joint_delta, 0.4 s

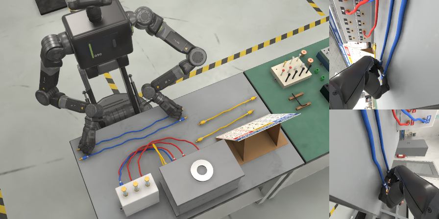R joints 1 24 -34 118 -35 -95 18, 361 -283 2, -2 -71 -71, 100 -3 0, 3, tips 18 33 105, 18 60 107, 7 43 70, -10 40 63, -21 39 57. L joints 56 40 -104 117 5 -112 72, 366 268 2, 0 71 -71, -100 -4 -5, 3, tips 17 -33 106, 18 -59 108, 7 -44 70, -10 -40 62, -21 -39 56. Torso joints 341. Base. Camera 1213 -183 1745, -45 19 -87, 41 91 -1

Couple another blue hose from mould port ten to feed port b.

R515510493524513482471497t500503498i501496498m500500496r500500496l500501497 L522514494531498503492497t500494498i501507497m500500496r500500496l500500497 B500500500
